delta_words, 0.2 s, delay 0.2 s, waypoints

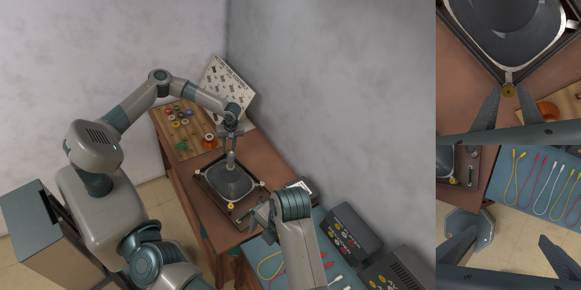R 161 766 268, 0 100 0, 63 0 -78, 128. L 73 1056 870, -1 100 0, -99 -1 -12, 35. Base. Camera 1144, 1 76 65, 100 -2 0

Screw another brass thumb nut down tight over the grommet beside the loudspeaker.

R right 0 tipaway 0 L left 13 up 26 away 11 tipaway 0 B500500500
